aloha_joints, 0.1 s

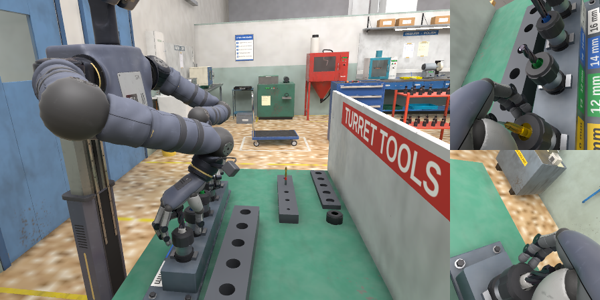R joints 85 46 -110 108 92 -103 -158, 382 -279 122, 0 0 -100, -75 -67 0, 56, tips 15 11 125, 24 82 125, 6 82 125, -10 40 66, -21 39 60. L joints 48 39 -82 134 28 -71 45, 345 19 121, -1 -1 -100, -67 74 0, 56, tips 15 -12 124, 24 -82 125, 7 -82 125, -10 -40 66, -21 -39 60. Torso joints 812. Base. Camera 646 -811 494, -27 92 -29, 96 27 -4
[0.836, 0.674, -1.423, 2.338, 0.496, -1.232, 0.783, 0.58, 0.015, -0.012, 0.124, 0.024, -0.082, 0.125, 0.007, -0.082, 0.125, -0.010, -0.040, 0.066, -0.021, -0.039, 0.060, 1.478, 0.811, -1.918, 1.888, 1.613, -1.798, -2.764, 0.59, 0.015, 0.011, 0.125, 0.024, 0.082, 0.125, 0.006, 0.082, 0.125, -0.010, 0.040, 0.066, -0.021, 0.039, 0.060, 0.812, 0.000, 0.000, 0.000]

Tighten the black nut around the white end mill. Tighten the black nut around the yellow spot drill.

[0.736, 0.560, -1.394, 2.363, 0.275, -1.541, 1.084, 0.58, 0.015, -0.012, 0.124, 0.024, -0.082, 0.125, 0.007, -0.082, 0.126, -0.010, -0.040, 0.065, -0.022, -0.039, 0.059, 1.477, 0.807, -1.918, 1.889, 1.614, -1.799, -2.760, 0.58, 0.015, 0.011, 0.125, 0.024, 0.082, 0.125, 0.006, 0.082, 0.125, -0.010, 0.040, 0.065, -0.021, 0.039, 0.059, 0.812, 0.000, 0.000, 0.000]
